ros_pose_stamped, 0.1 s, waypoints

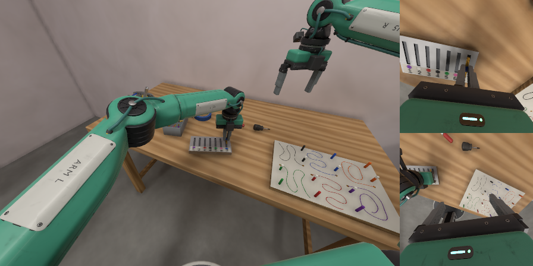R 559 -412 309, 0 0 -100, 0 -100 0, 110. L 624 -224 53, 0 0 -100, -18 -98 0, 7. Camera 139 -17 518, 75 -12 -65, -16 -99 0
right_pose: {position: {x: 0.5588, y: -0.4121, z: 0.3088}, orientation: {x: -1.000, y: 0.000, z: 0.001, w: 0.001}}
right_gripper: {position: 0.1100}
left_pose: {position: {x: 0.6239, y: -0.2235, z: 0.0527}, orientation: {x: 0.996, y: -0.090, z: -0.002, w: 0.002}}
left_gripper: {position: 0.0069}

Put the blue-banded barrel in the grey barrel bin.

right_pose: {position: {x: 0.5583, y: -0.4116, z: 0.3092}, orientation: {x: -1.000, y: 0.000, z: 0.000, w: 0.001}}
left_pose: {position: {x: 0.6405, y: -0.1948, z: 0.0855}, orientation: {x: 1.000, y: 0.018, z: -0.002, w: 0.001}}
left_gripper: {position: 0.0000}
